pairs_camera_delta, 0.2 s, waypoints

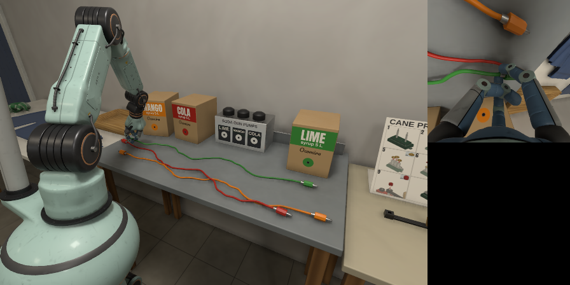R -398 -14 1144, -24 75 61, -76 -54 37, 18, tips 0 28 103, 13 1 148, -8 4 147. Base. Camera 532, -2 -90 -44

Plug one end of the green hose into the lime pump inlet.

position x=+19 y=+11 z=-48 rotation rx=+0.2 ry=+6.7 rz=+3.3 grip=-15 thumb thumb_x=+0 thumb_y=+0 thumb_z=+0 index index_x=-16 index_y=-3 index_z=-8 middle middle_x=+14 middle_y=-3 middle_z=-7
